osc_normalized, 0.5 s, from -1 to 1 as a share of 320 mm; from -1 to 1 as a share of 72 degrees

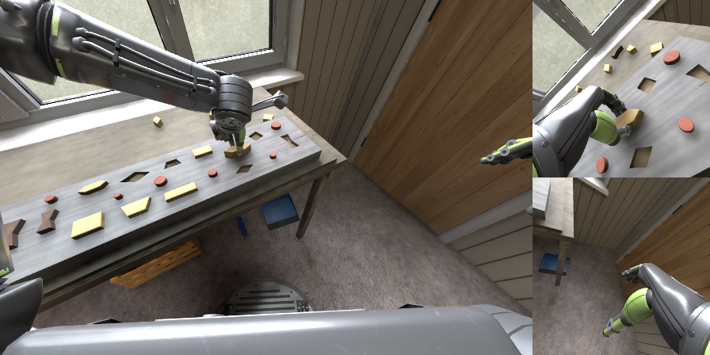R 278 -471 160, 1 0 -100, 99 -16 1, 96, tips 15 -12 123, 21 106 124, 4 106 125, -13 107 122, -28 104 102. L 490 64 78, 2 1 -100, -94 -35 -2, 21, tips 15 -28 124, 23 -64 126, 6 -64 125, -10 -43 56, -22 -42 51. Base. Head -2 51. Camera 96 -5 425, 63 -2 -78, -4 -100 0

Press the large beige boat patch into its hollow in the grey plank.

[-0.002, 0.000, 0.001, 0.000, 0.000, 0.000, -1.00, 0.000, 0.000, 0.000, 0.000, 0.000, 0.000, 0.000, 0.000, 0.000, 0.000, 0.000, 0.000, 0.000, 0.000, 0.000, -0.001, 0.000, -0.044, 0.001, 0.001, 0.002, 0.86, 0.000, 0.000, 0.000, 0.000, 0.000, 0.000, 0.000, 0.000, 0.000, 0.000, 0.000, 0.000, 0.000, 0.000, 0.000, 0.000, 0.000, 0.000, 0.000, 0.000]
